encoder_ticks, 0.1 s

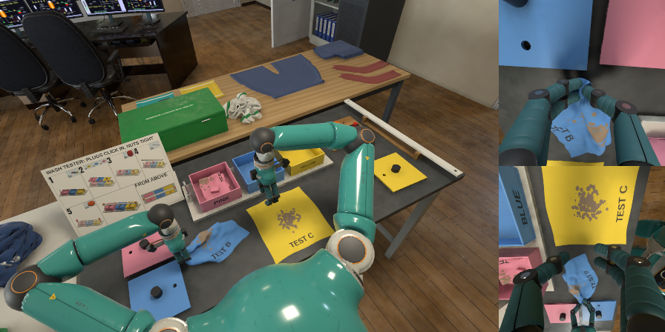R joints 133 74 -65 120 120 -101 -100, 392 -151 175, -1 1 -100, -100 -2 1, 36, tips 0 -27 146, 12 26 147, -12 26 147. L joints 130 79 -89 131 -76 80 79, 398 173 36, 0 0 -100, 100 1 0, 0, tips 0 9 144, 12 -7 145, -12 -9 145. Torso joints 336. Base. Camera -85 67 850, 66 -24 -71, -42 -90 -9
3558,2888,1310,3414,3414,894,911,36,0,-27,146,12,26,147,-12,26,147,3525,2943,1040,3539,1182,2959,2949,0,0,9,144,12,-7,145,-12,-9,145,336,0,0,2048

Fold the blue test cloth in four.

3546,2859,1305,3421,3395,912,914,35,0,-26,146,12,25,147,-12,25,147,3525,2943,1040,3538,1182,2959,2949,0,0,2,141,12,-3,143,-12,-5,144,336,0,0,2048
